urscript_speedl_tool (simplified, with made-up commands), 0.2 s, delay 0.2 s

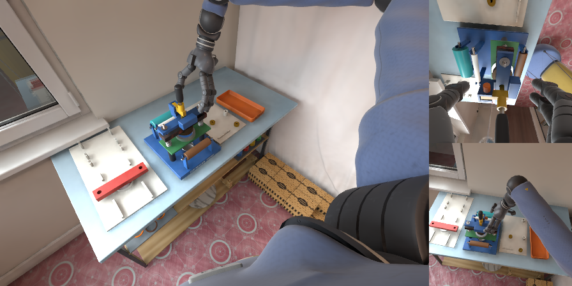R -88 438 600, -30 91 -28, 70 1 -72, 123, tips 0 -74 176, 15 72 178, -15 72 178. Base. Camera 716, 0 76 65, 100 0 0

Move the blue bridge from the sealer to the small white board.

speedl(in_tool([-0.017, 0.001, 0.003, 0.00, 0.00, 0.00]), a=5)
rq_move(49)
set_thumb([0.000, 0.000, 0.000])
set_index([0.000, 0.000, 0.000])
set_middle([0.000, 0.000, 0.000])
set_base([0.000, 0.000, 0.00])
